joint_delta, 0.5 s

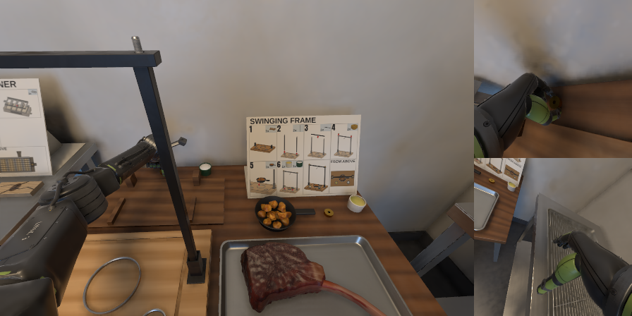R joints 72 140 -64 108 122 -64 -24, 178 -580 1030, 0 0 -100, 100 -9 0, 96, tips 15 -12 123, 21 106 124, 4 106 125, -13 107 122, -28 104 102. L joints 67 41 -70 41 43 -57 59, 645 505 755, 0 0 -100, -67 -74 0, 13, tips 15 -27 124, 15 -67 125, 6 -43 71, -10 -40 63, -21 -39 57. Torso joints 337. Base. Head 16 37. Camera 104 23 1320, 77 21 -60, 27 -96 0

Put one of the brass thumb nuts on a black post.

Rt500500500i500500500m500500500r500500500 L511513504525501477498487t501491498i501510498m500500494r500499495l500499496 B500500500 E500500
